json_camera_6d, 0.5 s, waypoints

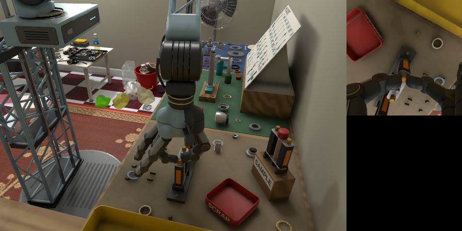R 16 120 694, 0 84 54, -99 7 -12, 6, tips 0 -16 158, 30 109 169, 0 13 160, -30 108 169. Base. Camera 1359, 0 -84 -54
{"arm": {"position": [0.016, 0.120, 0.694], "rotation": [0.138, 0.535, -0.833, -0.990, 0.071, -0.118], "gripper": 0.006, "thumb": [0.000, -0.016, 0.158], "index": [0.030, 0.109, 0.169], "middle": [0.000, 0.013, 0.160], "ring": [-0.030, 0.108, 0.169]}, "base": [0.000, 0.000, 0.000]}

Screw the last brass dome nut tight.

{"arm": {"position": [0.017, 0.120, 0.695], "rotation": [-0.643, 0.411, -0.646, -0.766, -0.349, 0.540], "gripper": 0.000, "thumb": [0.000, -0.012, 0.155], "index": [0.030, 0.108, 0.170], "middle": [0.000, 0.005, 0.156], "ring": [-0.030, 0.096, 0.176]}, "base": [0.000, 0.000, 0.000]}
